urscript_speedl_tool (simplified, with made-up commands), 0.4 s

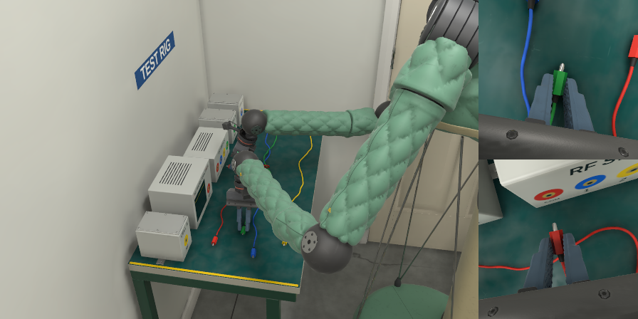R -74 1027 1436, -39 91 11, 27 0 96, 14. L -42 1081 1163, -7 91 -41, -98 0 18, 14. Base. Camera 1878, -3 57 82, 100 5 0

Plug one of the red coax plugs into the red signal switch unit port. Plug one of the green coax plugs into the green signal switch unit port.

right: speedl(in_tool([0.019, -0.005, 0.036, 0.04, 0.00, -0.10]), a=5)
right: rq_move(255)
left: speedl(in_tool([-0.001, 0.000, 0.000, 0.00, 0.00, 0.00]), a=5)
left: rq_move(255)
set_base([0.000, 0.000, 0.000])
